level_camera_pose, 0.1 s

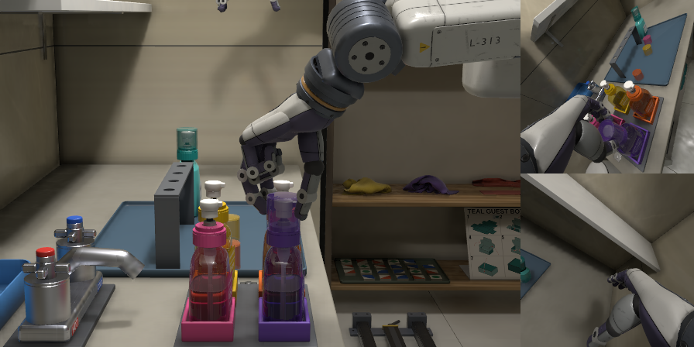R -25 -16 1773, 0 100 0, -99 0 17, 96, tips 15 -12 123, 21 106 124, 4 106 125, -13 107 122, -28 104 102. L 26 217 923, -3 100 0, 80 2 -60, 30, tips 15 -22 124, 24 -66 125, 5 -67 124, -10 -43 56, -22 -41 51. Base. Camera 377, 0 19 98, 100 0 0
R494496693500600500401500517096t500500500i500500500m500500500r500500500l500500500 L507554481497600500580502440030t500500500i500500500m500500500r500500500l500500500 B500500500

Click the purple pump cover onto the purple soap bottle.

R493496693500600500401500517096 L507556481499600501580501440014t505463487i498518495m500516494
